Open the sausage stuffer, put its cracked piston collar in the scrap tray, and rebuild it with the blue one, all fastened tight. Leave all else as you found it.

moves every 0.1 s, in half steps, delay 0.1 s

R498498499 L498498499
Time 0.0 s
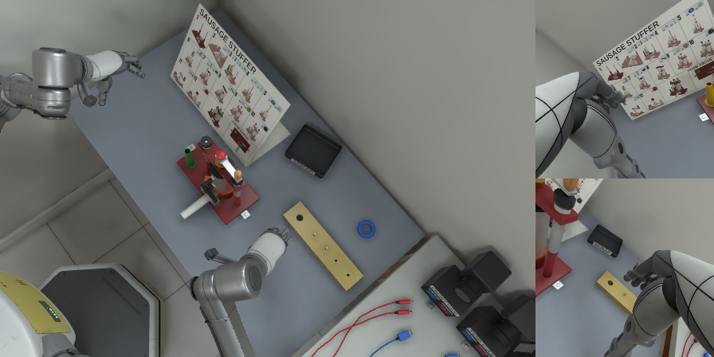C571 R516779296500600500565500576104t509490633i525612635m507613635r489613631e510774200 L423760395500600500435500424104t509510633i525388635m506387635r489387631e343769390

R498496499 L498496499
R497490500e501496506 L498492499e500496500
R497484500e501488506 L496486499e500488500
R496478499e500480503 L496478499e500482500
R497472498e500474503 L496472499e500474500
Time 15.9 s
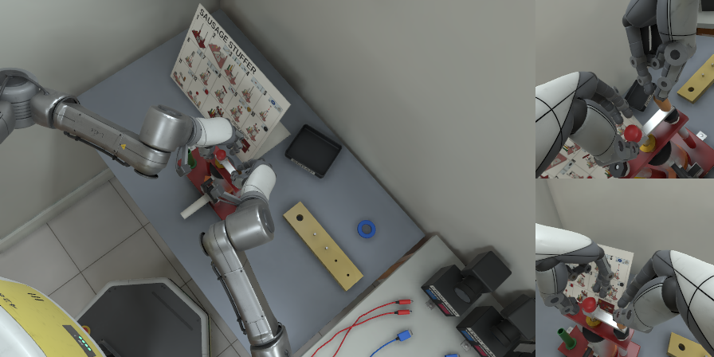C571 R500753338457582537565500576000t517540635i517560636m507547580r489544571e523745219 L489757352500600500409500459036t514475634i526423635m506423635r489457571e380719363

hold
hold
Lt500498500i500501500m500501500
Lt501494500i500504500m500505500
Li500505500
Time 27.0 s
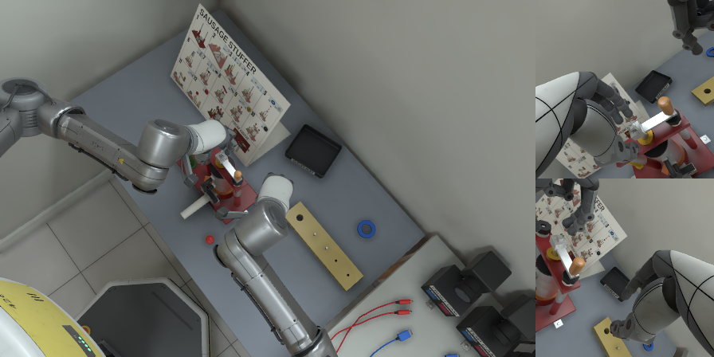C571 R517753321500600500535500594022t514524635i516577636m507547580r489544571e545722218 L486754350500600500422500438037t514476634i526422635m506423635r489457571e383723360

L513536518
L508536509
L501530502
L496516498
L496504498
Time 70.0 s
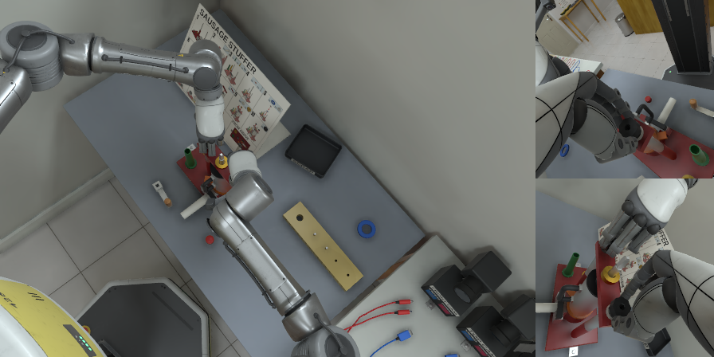C571 R499770339502600499475501597011t515531633i518570635m507547574r489543565e541720235 L479769365499600501476499597021t516468634i526430635m507432634r489456568e398692372

R500496497498398504500t502519494i502482494m500500497r500501497e528392558 L496498495500396497500t502480494r500500497
R500496497498402504500t502519495m500500497 L497498497500400497500t502480494r500499497
R500496497500406503500t501518495m500500497r500501498 L498498494500406497500t501480493r500499497e431510499
R500496497500408503500t502517495m500501498 L501498492500408497500t501481494r500499497e429572479
R499496496498402501500t501516495m500501498r500502499 L501498492500404497500t501480494e434624456
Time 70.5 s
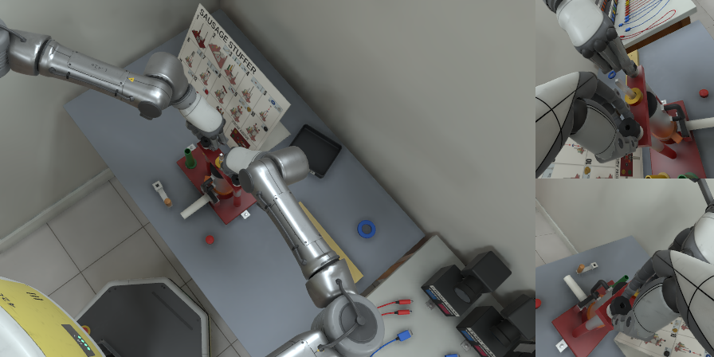C571 R499770340501600501409501540010t516533633i517572635m507547569r489545561e547698248 L478769365498600501409498541021t516468634i525430635m506433634r489455563e375690375

R499496496498396501500t501516495 L501498492500396497500t501480494r500499498
R499496496498394501500t501516495i503479494 L502498493502392496500t501479493i499510497
R500496494497394500500t501516495 L503498492503390497500t501479493m501506498r499499499
R500496494497396500500t501516495i503479493 L503496492502392499500t501480493
R500496494499402498500t501517495e419482577 L505496493502400499500t501480494
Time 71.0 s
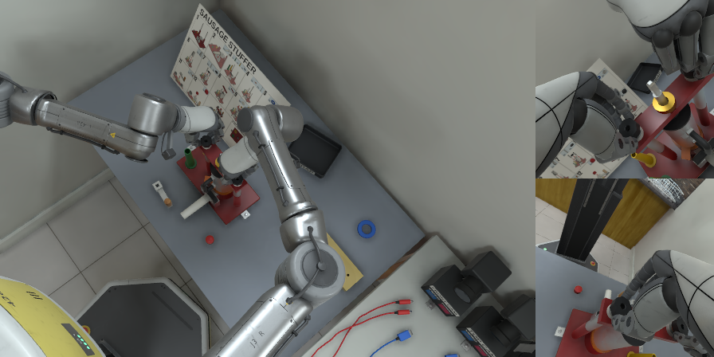C571 R499769340500600501414500449011t516533634i516572635m507548567r489547560e531696270 L477769365499600499414499449021t515469634i526430635m506433634r489454560e366720362

R502496496499422498500t501517494 L505496493503420500500t501479493
R503496495500444497500t501518495 L506496492503442500500t501479494
R503496495500470497500t501518495 L506496495503468500500t501479493
Rt501518495 L506496495t501478493
Rt501518494i503481494 Lt501478493
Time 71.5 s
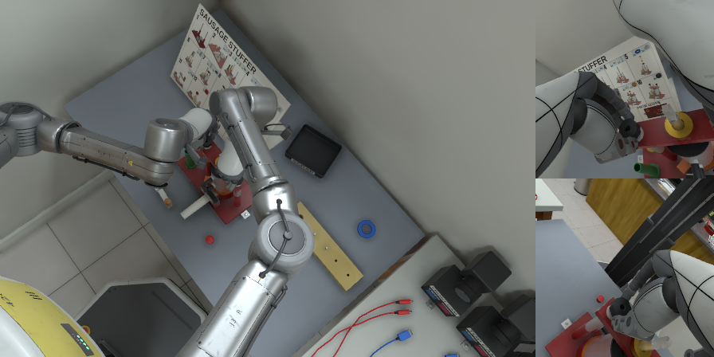C571 R499769340500600500452500412012t515532634i516571635m507548567r489547560e519694282 L477769365500600500452500412021t515469634i526431635m507433635r488454560e378733352

R505496496500500500500t501518494 Lt501478493
Rt501518494 Lt501478493
Rt501518494 Lt501478493
R502498496500500500500t501518494 L502498496t501478493
Rt501518494 L502498496500500500500t501478493
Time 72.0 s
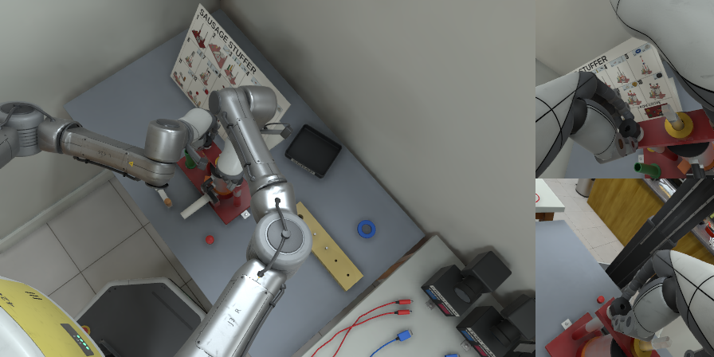C571 R499769340499600499453499412011t516532634i516571635m507548567r489547560e518694283 L477769365500600500452500412021t515469634i526431635m507433635r488454560e378734352

Rt501518494 Lt501479493
Rt501518494 Lt501479493
Rt500515496i503483495 Lt501482495i499508498m499505498
R503498495502498499500t500506498i501493498 L505498496502496499500t500492498i499503499m500502499
Rt500499500i500501500e495490507 L507496496502494499500t500501500i500499500m501500500
R503496495502514499500e505482503 L507496496500510500500m501499500
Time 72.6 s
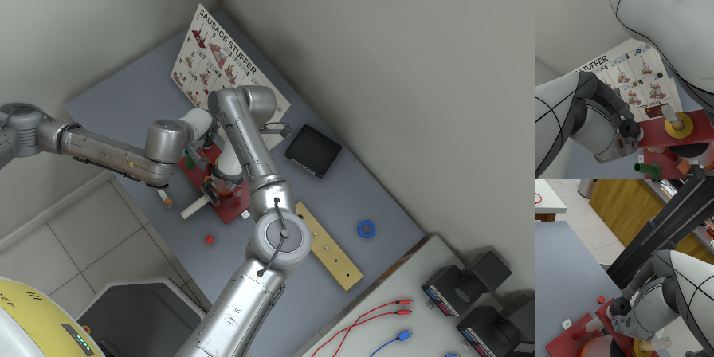C571 R499769340500600499455499411013t515531634i516571635m507548567r489547560e518694283 L477769365500600500453500412022t515469634i526430635m507433635r488454560e378734352

R505496496502536499500i500501500 L506498495500534500500i500499500m500499500
R502498496501564502500t500499500 L503498495500562500500t500499500i500499500m500499500
R499500496501588502500t499498500i500501500 L502498496500584500500t500500499i500497500m500498500e442438546
R499498496501602502500t499496500i500503500 L500498497499600498500t499504500i500494500m500492500r500501502
R499498496501610502500i500504500 L499498498499606498500t499505500m500490500r500501506
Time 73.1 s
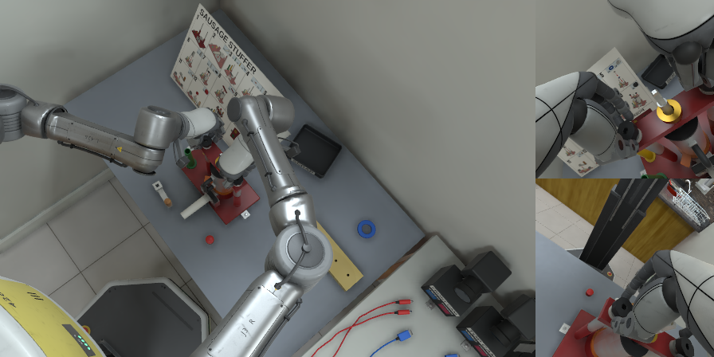C571 R499769339501600499417501444016t515529634i516575635m507548567r489547560e526693277 L478770365499600501416499445028t515473634i526428635m507429635r488454560e371726358

R500498497503610503500 L499496498499606498500t499505500i500496500m500493500r501502508
R500496497503606503500t499498500i500501500m500499503r500499502e568506410 L499496498497604500500t500502500m500498500r501502507
R500496497504602502500i500499500m500499506r500498505 L498496501497600500500t500499500r501501505
R499498496504600502500t499498500m500500507r500499506 L500494503497596500500t500499500e558420532
R496496495503600503500m500500507r500499506 L500494500497594500500t500499500r500500502
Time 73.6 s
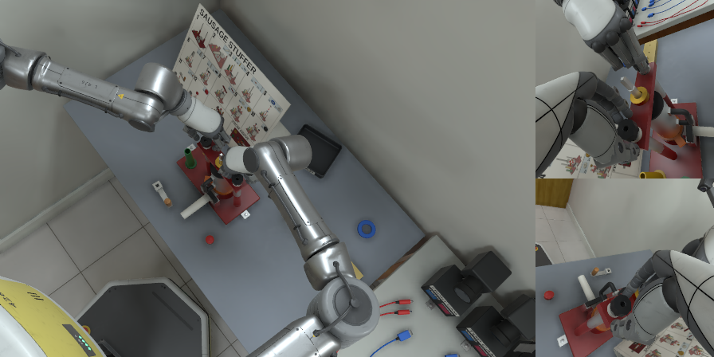C571 R500770340502600499406503534021t514526634i516578635m507547572r489545564e544694255 L478770365499600501407499536038t514477634i526423635m507422635r490456570e369699372

R493496495504596505500m500500506r500499505e518550429 L500494494497594500500
R490496495504594505500t500499500m500499504r500498504e494600429 L500494494498594501500
R493496495504600502500m499500502r500499503e472620437 L502494493498600501500
R495494497506608500500m499500502 L500496494500608503500
R495496497506612500500 L500496494500610503500
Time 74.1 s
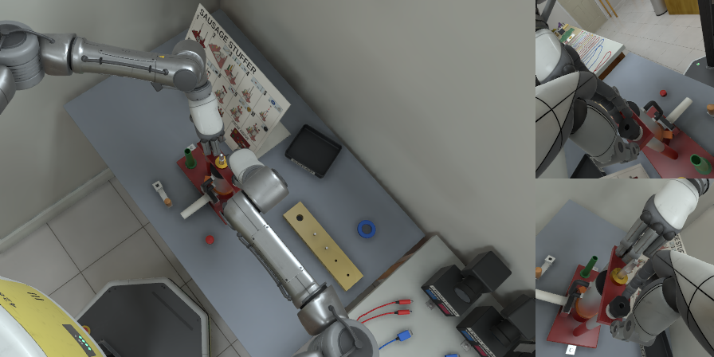C571 R500769339501600498468502595022t514524634i516577635m507547579r489543571e547709238 L478769365501600501468500595038t514476634i526423635m507422635r490457571e388694373

R496496498504612502500t500501500 L499496496500610503500t500499500m500501500
R494496500503608500500t501504500i500496500m500500501 L499496496501608504500t501496500i500504500m500504500
R494496500503602497500t501508500i500492500e420562545 L497498497501602504500t501492500i500507500m500508500e596490465
R496496498503584497500t500501500i500498500 L497498497501584504500t500497500i500504500m499500500
R496496498502560499500t500506499i501494499m500501499r500500499 L499496496501558504500t500495499m500502500r500500499e553486479
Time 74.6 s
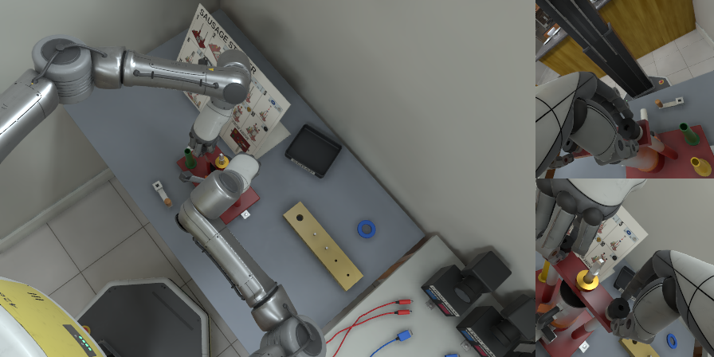C571 R500769339500600499559501581016t515528634i516573635m506546580r489544571e528733240 L478769365502600499559500581028t515471634i526427635m507428635r490457571e414694366

R494496500502518499500t501513496i502489496m500500497r500500497 L499496496503516503500t501488497i499505499m500505498r500500497e530478493
R496498498502474499500t502520494i503482494m500500496 L499498498501474502500t502481495i499509498m500510497
R499498498501438502500t501519495r500500497 L497498500501438502500t501482495m499509497r500500497
R500496500501414502500t502519495i502484495m500500497r500500497e576448459 L497498497500414500500t501482494i499510497r500500497
R499496498501400502500t501519495m500500497r500500497 L497498497500400500500t501482494i498511497m500508498r500500497
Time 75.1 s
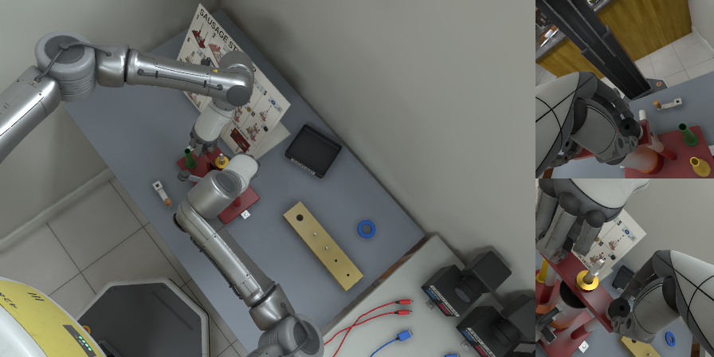C571 R499769339501600499547500588012t515530633i518570634m507547576r489544568e527734241 L479769365500600500548500588021t516467633i526429635m506431634r490456568e416691366

R497498497500394503500t501519494m500500497r500500497 L496498498500392500500t501481494r500500497
R497496497501390504500t502519494m500500497r500501497 L496498498499390498500t501481494m500506498r500499497
R499498496501390504500t501518495m500500497r500501497 L496498495499390498500t501481494r500499497e393502523
R499498496500396506500t501518495i502483495m500500497r500501497 L496498495499394498500t501481494r500499497
R502498496498404504500t501517495m500500497 L497498497500400497500t501481494
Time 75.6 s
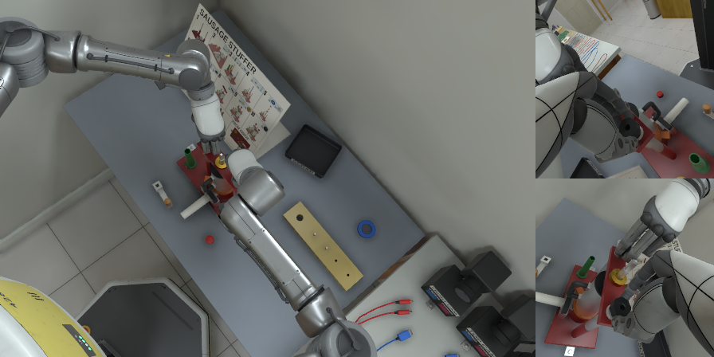C571 R499769339502600500453501588011t516532633i517571634m507547571r489545563e546711237 L478769365499600501454499589021t516467634i525429635m506432634r490456563e391692374

R503498497500408503500t501517495m500501497r500501498 L497498497500404497500t501480493r499499498
R500496497500408503500t501516495 L498500494500406497500t501481494e435512498
R500496497498406504500t501515495m500501499r500502499 L501500492499408498500t501481494r500498499e434570478
R500498497497402503500t500515496i503480494m500501499 L502498490500404497500t501481494e438622455
R499498496498398501500t500515496 L502498493500396497500t501481494r500499500e459634443
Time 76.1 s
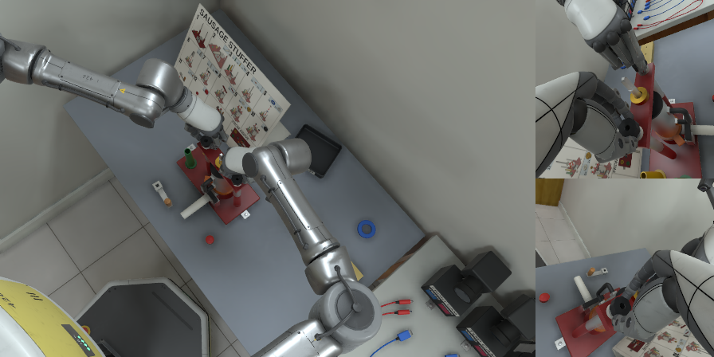C571 R499769340501600500402501522011t516533633i516572635m507548568r489546560e545694254 L478769365498600500403498523021t516468634i525429635m506432634r489454560e371695374

R500496494498394501500t500515496 L503498492502390496500t501480493
R500498494497392500500t500516495 L505498493503390497500t501480493
R502498496499396498500t500516495 L505498493503394497500t501480494
R502498496499404498500t500516495i503481494 L506498495502402499500t501480494i499509498m500505499e561576448
R503498495499424498500t500516495 L506496495502420499500t500480494e561554461
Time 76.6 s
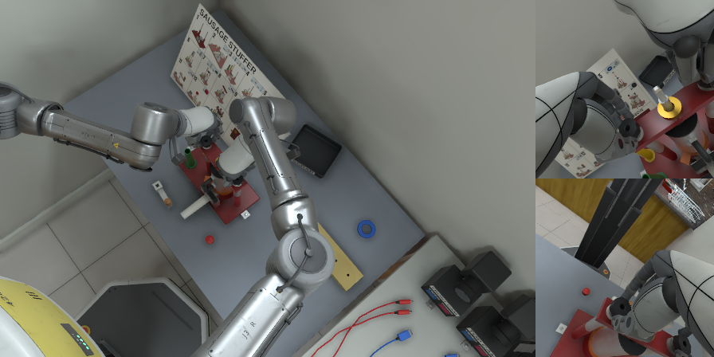C571 R499769340499600501426500433012t516532634i516571635m507549567r489547560e527694275 L477769365500600499425499434021t516468634i525430635m506433634r489453560e369725359

R503498495499446498500t500516495 L506498495503442500500t501479493e552534472
R503498495499472498500t500516495 L506498495503470500500t501479493m500504498e533518483
Rt500517495 Lt500479493
R503498497502500499500t500517495 Lt500479493
Rt500517495 L506498498500498500500t500479493
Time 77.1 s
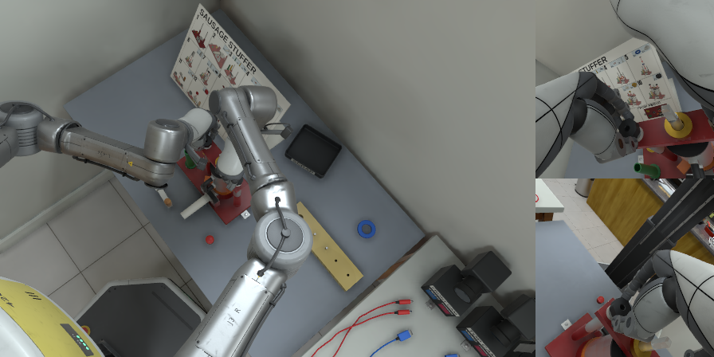C571 R499769340500600499453499412012t516532634i516571635m507549567r489547560e518693283 L477769365500600500452500413021t515468634i525430635m506432634r489453560e378733352

Rt500516495 Lt500479493
R502498496500500500500t499516495 L502498496500500500500t500479493
Rt499516495 Lt500479493
Rt499517495 Lt500480493i499509497
Rt499516495 L503498497t500480493
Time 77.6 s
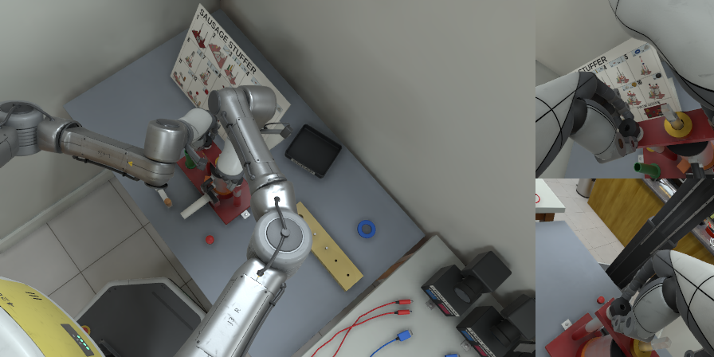C571 R499769340500600499453499412012t516532634i516571635m507549567r489547560e518693283 L477769365500600500451500413021t516468633i526430635m506432634r489453560e378733352

Rt499513496i503485495 Lt500484495i499507498m500504499
R503498495502498499500t500505499i501494499 L506498498502496499500t500494499i499503500m500501500
R505498496t500499500i500501500 L507498496502494499500t500501500i500500501m500499500
R505498496500516500500 L507498496500510500500i500499500
R505498496501538502500 L506498498500534500500i500499500m500499500
R502500496503566500500t500499500i500500499 L502498499500564500500t500499500i500498500m500499500
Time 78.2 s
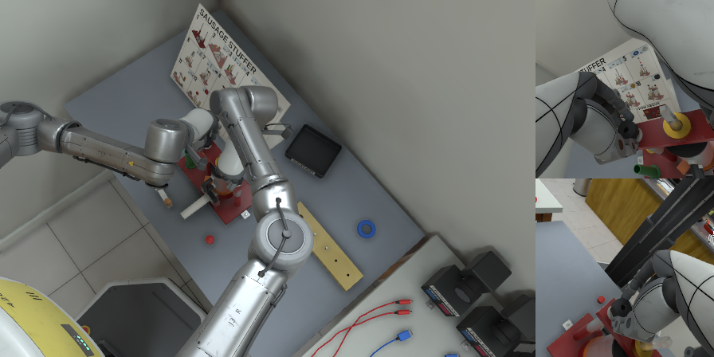C571 R499769340500600499448499415015t515530634i516573635m507549567r489547560e518693283 L478769365500600500447500415025t515471634i526429636m506431634r489453560e378733353

R499498496502590499500t499497500i500502500e558510451 L500498497500586500500t500500499i500497500m500497500e441436548
R497498497501604502500t499496500i500502500 L499498498499600498500t499504500i500494500m500493500r500501503
R499498498503610503500i500502500e577514418 L497498500499608498500t499505500r500501505
R499498498503610503500i500501500 L497496500497608500500r500501506
R499496496503606503500t500499500m500500501r500499501 L498494501497602500500m501498501r500501506
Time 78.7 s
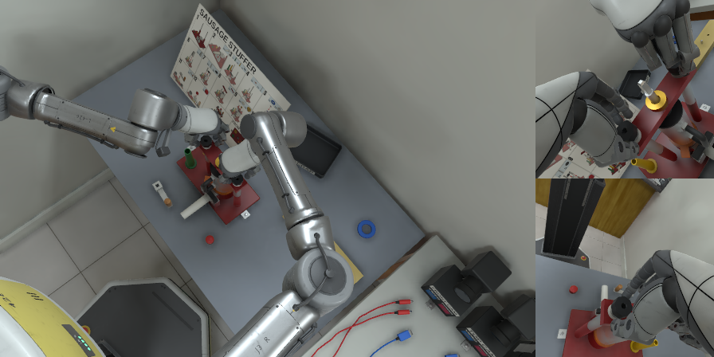C571 R500769340502600499402502482020t515527634i516576635m507549567r489547560e534695268 L478770364499600501401499484036t514476634i525423636m506424635r489454564e366716365

R500496494503602503500t500498500m500499505r500498504e558502417 L500494500497598500500t500500501r500501505
R500498494503600503500m500499506r500498505 L500494500499596498500t500499500r500502504e559426529
R498498494503598503500m500499506r500499505e535508430 L500494500499596498500t500499500
R492496497504596502500m500499504r500499504e510568426 L500494497497596500500r500501502
R492496497505598503500m500500502e484618422 L500494494496598501500
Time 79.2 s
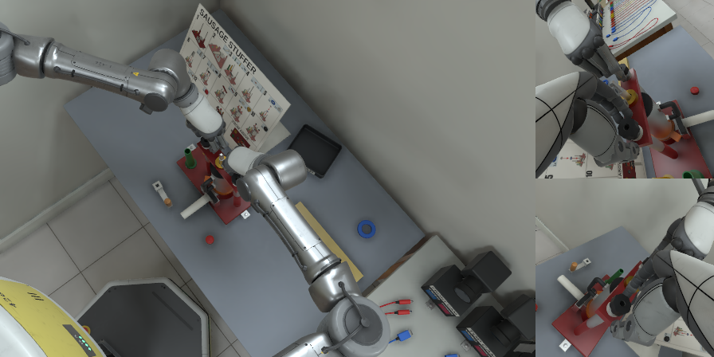C571 R500769339502600498425503566021t514525634i516577635m507547574r489545566e548695247 L478770365500600502425499567038t514476634i525423636m507422636r489457571e376694374

R495496497505604503500m500500502r500499502e460632437 L502496493497604503500
R496496495504610502500m500500502r500500503 L502496493500610503500
R496496498503614500500m500499503r500500503 L500496494500612503500
R496496498504612499500t500501500m500500504r500500503 L499496496500610503500t500498500i500503500m500502500
R494496500504608499500t500504500i500496500 L497496497500606503500t501495500i500506500m500505500
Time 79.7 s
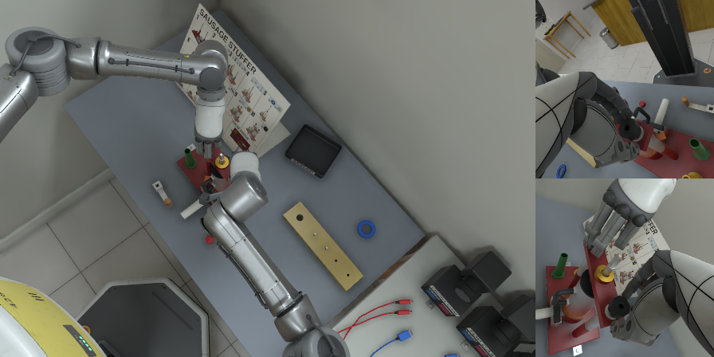C571 R500769339500600499512501599021t514525634i516577635m507546577r489544570e538725235 L479769365502600500512500599037t514476634i525423636m507423635r489457572e401694371

R493496498502598499500t501507501i500492501e415556546 L497496497501598504500i500506500m500505500e589490466
R493496498502580499500t500500501i500498500 L497496497503578503500t501495500i500506500m500505500
R496496498502552499500t500505499i501495499m500500499r500500499 L499498496503552503500t501496500i500505500m500505500e548480483
R497498500502508499500t501512496i502490496m500500497r500500497 L497498497501508502500t501496500i500502499m500505500e523478496
R497498500502466499500t502524493i503479493 L500498500501466502500t500497499i500504499m500502499e498488504
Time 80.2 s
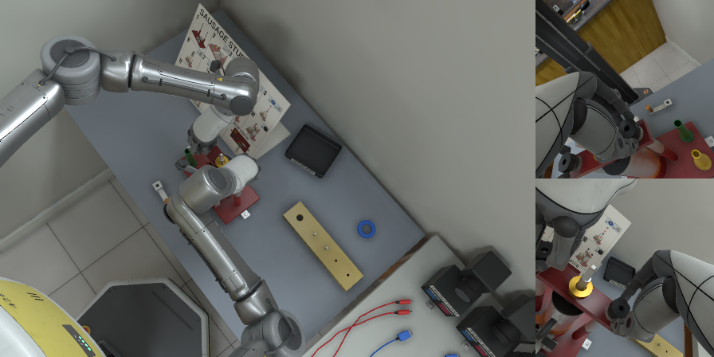C571 R499769339499600500571500570014t515529634i517572635m507547579r489544571e519739243 L478769364501600500572500570025t515470634i526429636m507430636r489457572e419692365

R500498500500432500500t502522494m500500496r500500497 L499498498501432502500t501489497i499508498m499504498r500500497
R500496500500410500500t502521494m500500497r500500497e583446461 L499498498500410500500t502482494i498512497m499508496
R499496498501398502500t502521494i503482495m500500497r500500497 L499498498499396498500t502480493i498512496m499509496r500500497
R499498498501392502500t502521494m500500497r500500497 L499498498499392498500t502479494i498513496m500508497r500500497
R499498496500390503500t502521494m500500497r500501497 L497498497499390498500t501480494r500500497
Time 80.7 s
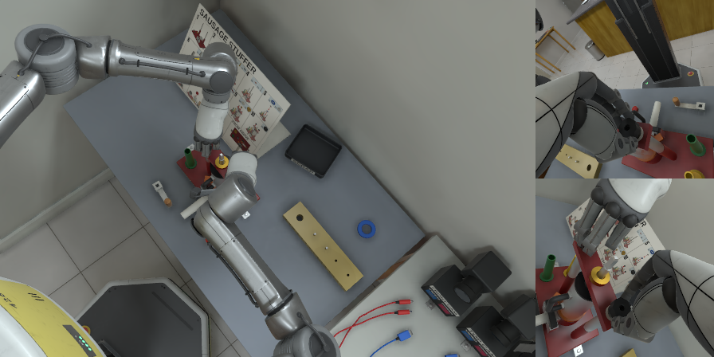C571 R499769340502600499507501600011t515531634i517570635m507547574r489544566e534729236 L478769365500600501508499600021t516468634i526430636m506433634r489457568e407691370

R499498496501392504500t502521494m500500497r500501497 L497498497499390498500t501480494r500500497
R500498497500396506500t502520494i502481494m500500497r500501497 L497498497499392498500t502479494r500499497
R502498496498400504500t502520494m500500497 L496498498500398497500t502479494r500499497
R502498496500404503500t501520494m500501498r500501498 L497498497500404497500t501479494r500499497
R500498497500410503500t501519494m500501498 L499498496499408498500t501480493r500499497e435518495
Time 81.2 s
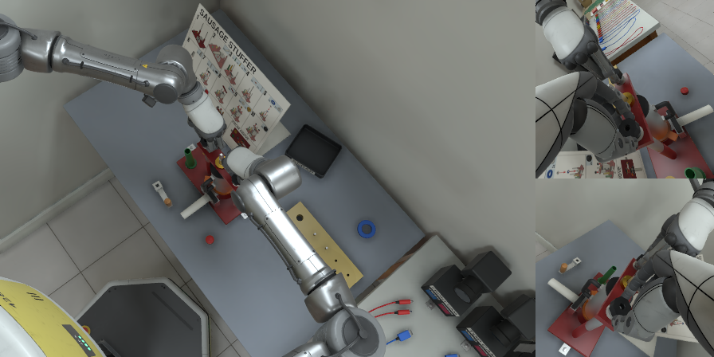C571 R499769340502600500423501564011t516533634i517571635m507547569r489545562e548702243 L478769365499600501423498564021t516468634i526430636m507432635r489456563e381690375

R500498497498408501500t501518494m500502499r499501499 L501500492499408498500t501480493e434584472
R500498497498402501500t501518494m500501499 L501498492500404497500t501480493r500499498e441626453
R499498496498396501500t501517494 L500498494502396496500t501479494m500506498r500498499
R500498494498394501500t501517494 L502498493502390496500t501479494
R502498496497394500500t501518495i503478493 L502498493503390497500t501479493
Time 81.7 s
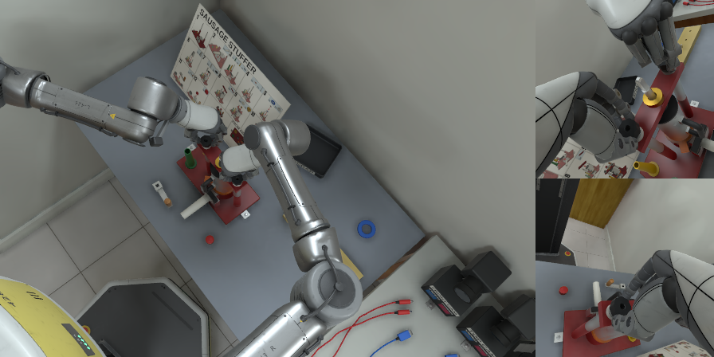C571 R499769340500600501402500480011t516533634i516572635m507549568r488546560e538697262 L478769365499600500402499481021t515469634i526431635m507433634r489454560e366710368

R502498496499396498500t501518495 L503498495502394499500t501479494
R502498496499406498500t501518495 L505496493502404499500t501480494
R502498496499428498500t501518494e441484551 L505496493502424499500t501480494i498511497
R502496496500452497500t501518494 L505496493503448500500t501480494m500505498
R502494496500476497500t501518494 L506494495503474500500t501480494
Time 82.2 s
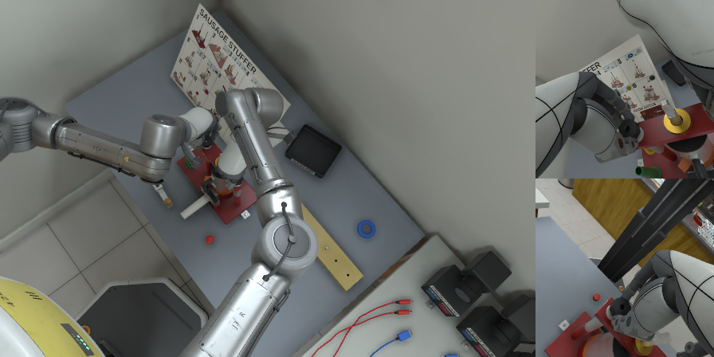C571 R499769340499600500447499415012t516532634i516571635m507549567r488546560e520694281 L477769365500600499446500416021t515469634i526431636m507433635r489453560e375732354

R503492495t501518494e489484512 L506490495t501481494
R502490496t501519494e495478510 L505488496t501482494i498510497
R503488497t501519494e495482507 L505486496t501482495m500504498
Rt500519494 Lt501482495
Rt500519494 Lt501481494
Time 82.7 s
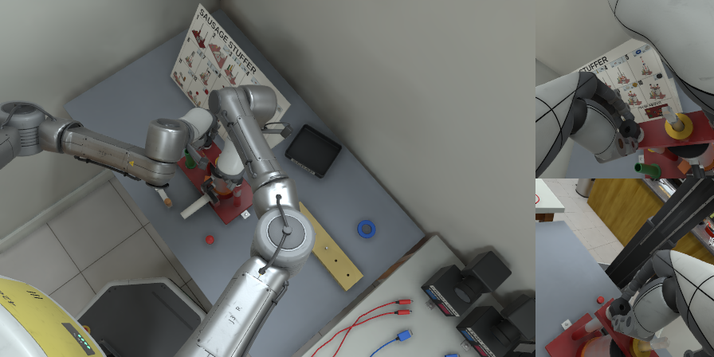C571 R499769340500600499453499412012t516532634i516571635m507549567r488546560e519691283 L478769365499600500452500412022t515469634i526431636m507433635r489453560e378734352

Rt500518494 Lt501481494
Rt500518494 Lt501482494
R503492495502500499500t500511497i502487496 L505490496t500489497i499506498m500502499
R503496495502496499500t500502500i500498500 L505496496500494497500t500498500i500501500m500501500
R503500495502502499500t500499500i500501500 L503498495500500497500t500501500i500499500m500499500
R503500495502524499500 L503498495500520500500e486484514
R502500496501550502500i500501500 L505500496500548500500i500499500m500499500
R500500497501576502500t500500499i500501500 L503498497500574500500t500501500i500499500m500499500
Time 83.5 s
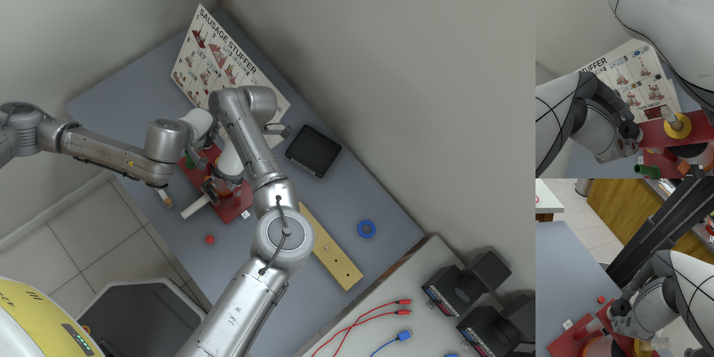C571 R499769339501600500449500414015t515530634i516573636m507549567r488546560e519691282 L478769365500600500448500415025t515471634i526430636m507431635r489453560e377732353

R499500496501596502500t499496500i500504500e565508444 L500498497499592498500t500503500i500496500m500496500
R500498497501608502500t499493500i500505500m500499505r500498504 L497498497499604498500t499506500i500492500m500491500r500502504
R500498497501610502500t499494500i500505499m500499506r501499506 L499496498499608498500t499506500i500494500m500491500r500501505
R499496496503608503500t499497500i500502500m500500506r500500507e574504414 L499496498497604500500t500502500m500495500r500501506
R499496496503604503500i500499500m500500507r500499506 L498496501497600500500m500499500r500501506
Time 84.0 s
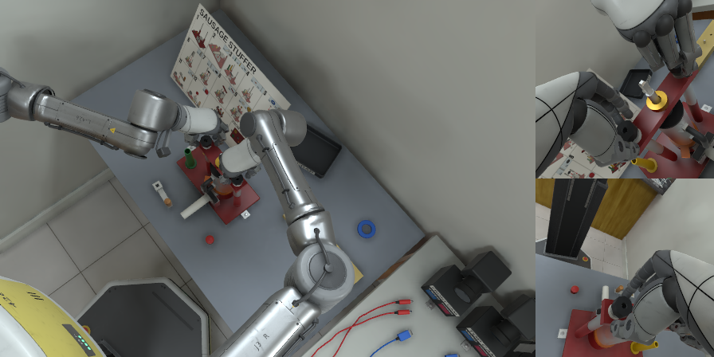C571 R500769340502600499402502480023t514524634i516579635m507548571r489545564e536693267 L478769364499600501402499482038t514477634i526423636m507423635r489454563e366714366

R499496496503600503500m500500506r500499505 L498494501497596500500t500498500m500501500
R497496497504596502500m500500502 L500492503497592500500r500502504
R496496495504592502500m500500502e533498440 L502494499497590500500
R490496495504588505500e515556435 L500494494497588500500
R490496495504588505500e493612430 L500494494498588501500
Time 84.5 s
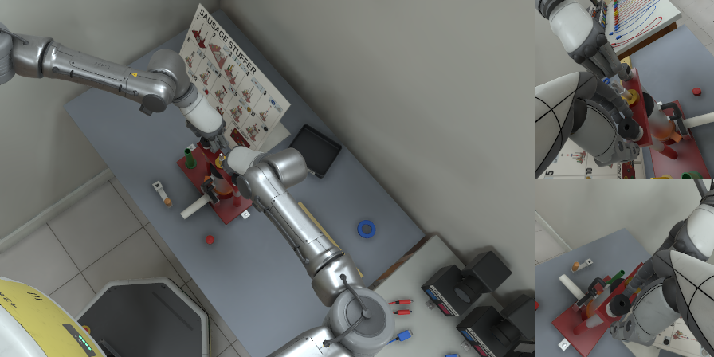C571 R500769340503600498423503563023t514523634i516578635m507548578r489544571e550690249 L478769365500600501423499564038t514476634i526422636m507422635r489456570e377693374

R495496497504598502500m500500502e471632438 L500496494498596501500
R497496497504608502500 L500496494500606503500
R496496498506612500500 L500496494500612503500
R496496498504612499500t500502500i500497500 L499496496500612503500t500497499i500504499m500502500
R494496500503608500500t501505500i500494500e422578535 L499496496501606504500t501494500i500507499m500505500
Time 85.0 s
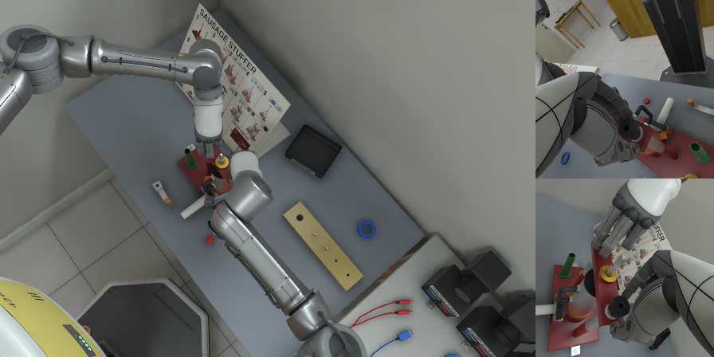C571 R500769339500600499501501600023t514523634i516578635m507547580r489544571e541719236 L478769365502600500502499600038t514476634i526422636m507422635r489457571e401694371

R494496500503600500500t501508500 L497498497501596504500t501495500m500505500
R493496498502580499500t500504500i500494500 L497496497501578504500i500504500m500505500e566490473
R496496498502552499500t500498500i501494500 L497496497503552503500t501496500i500499500m500505500e547478484
R496498498502508499500t500502499i501496499m499500499 L499496498501508502500t501496500m500505500e523474496
R497498500502466499500t501511497i502490497m500500497r500500498 L499498498501466502500t500499500i500501500m501500500
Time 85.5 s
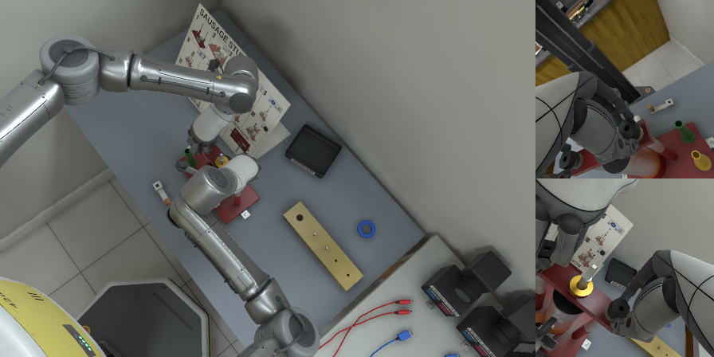C571 R499769339500600500571500571015t515528634i516571636m507547580r489544571e524734244 L478769365501600500571500570026t515470634i526428635m507429635r489457571e419691365

R499498498500432500500t502519495i503483494m500500496r500500497e559460468 L497498497501432502500t500492498i499506499m500503498r500500499
R497496497500412500500t501515496i502486495r500500497 L497498497500410500500t501485495i499510498m500507496r500500497
R497496497501398502500t501516496i502484495m500500497r500500497 L496498498500396500500t502480493i499511497m499509496
R497496497500392503500t501518495i502482494m500500497r500500497e577410479 L496498498499390498500t501481493r500500497
R497496497500390503500t501518495i502481494m500500497r500500497 L496498498499388498500t502480494i498511497r500500497
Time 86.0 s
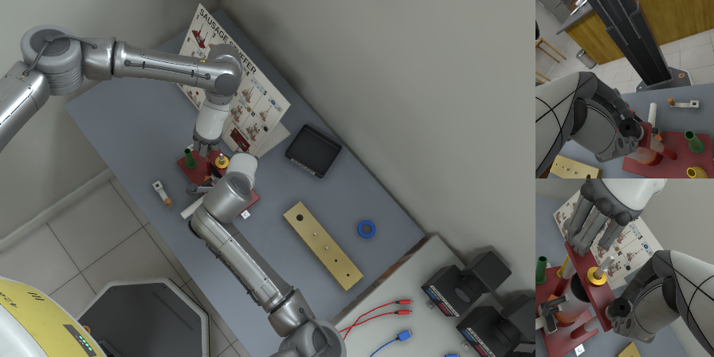C571 R499769339501600499517500598012t515530633i517570635m507547576r489544567e538723237 L479769365500600501518499598021t516468634i526429635m507432634r489457568e407691370

R499496496501392504500t501518495m500500497r500501497 L495496497499392498500t501480494m500507498r500500497
R499496496501398504500t501518495m500500497r500501497 L496496495499398498500t501480494r500499497
R502496496500406503500t501517495m500500497r500501497 L497498497499404498500t501480494r500499497
R502496496498412501500t501517495i504480493m500500497r500501497e489440567 L497498497500408497500t501479493r500499497
R502496496497412503500t501516495m500500497 L498498494500410497500t501480493r500499497e435512498
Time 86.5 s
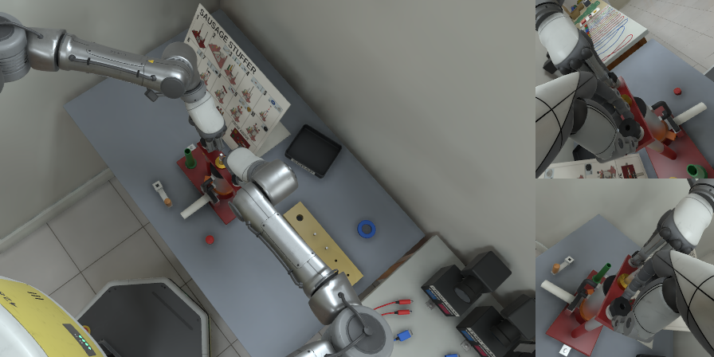C571 R499769340502600500430501571011t516532633i516571635m507548571r489545563e550694245 L478769365499600501431499572021t516468634i526430635m507432634r489456564e381690375

R502496496498410504500t500516495m500501497r500501498 L499500490499410498500t501480494e431572477
R499496496500404503500t500515495r500501499 L499500490499404498500t501480494r500499498e438624455
R500496494498398501500t500515495i502479493 L501498492500396497500t501480494r500498499e459634443
R500496494497394500500t500515496i502478493 L501498492503390497500t501479493
R500496494497392500500t500515495i502479493 L503498492503390497500t501479493
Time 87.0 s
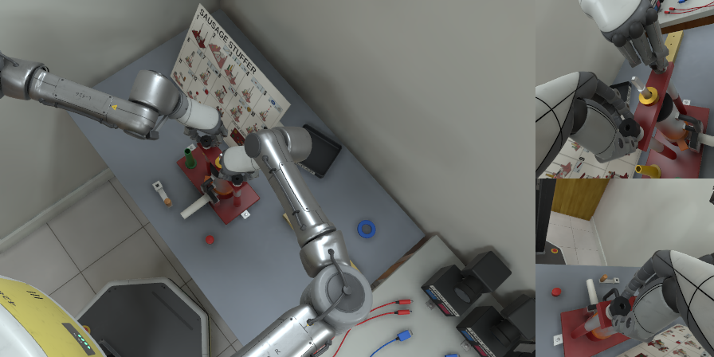C571 R499769340500600501400500494011t516532633i517571635m507549568r489547560e540693262 L478769365499600499400499495021t515468634i525430635m507433634r489454560e366708368

R502496493499394498500t500515495i504479493 L505498493503394497500t501479493
R503496495499404498500t500516495i504478493e419488574 L505498493502402499500t501479493e559578449
R503496495499424498500t500516495 L505496493502420499500t501479493i499509497m500505498e561554461
R505496496499446498500t500517495i503479493 L505496493502442499500t501479493e549534471
R505492496500472497500t500517495 L506494495503468500500t501479493e531516484
